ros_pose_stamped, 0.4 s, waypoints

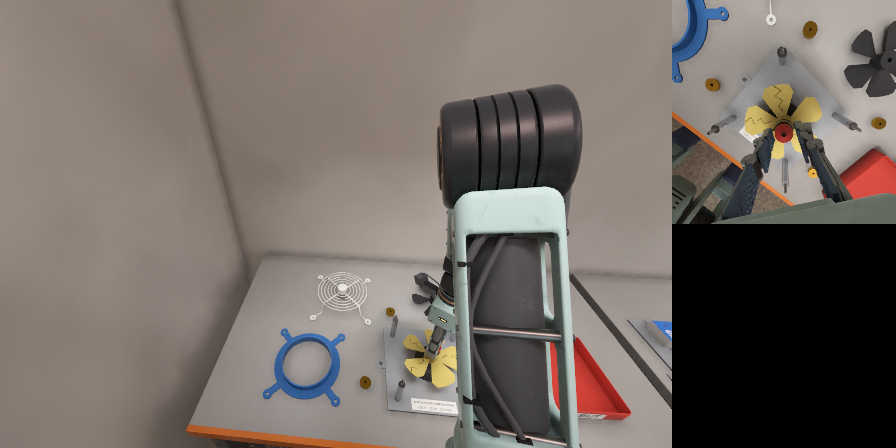R 420 -65 922, -1 0 -100, 86 -50 0, 37. Base. Camera 7 145 1574, 81 9 -59, 11 -99 0
pose: {position: {x: 0.4204, y: -0.0647, z: 0.9217}, orientation: {x: -0.867, y: -0.499, z: 0.004, w: 0.000}}
gripper: {position: 0.0370}
base: {forward: 0.0000, left: 0.0000, turn_left: 0.000}

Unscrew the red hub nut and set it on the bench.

pose: {position: {x: 0.4201, y: -0.0650, z: 0.9208}, orientation: {x: -0.999, y: -0.040, z: 0.003, w: -0.001}}
base: {forward: -0.0002, left: 0.0001, turn_left: 0.000}
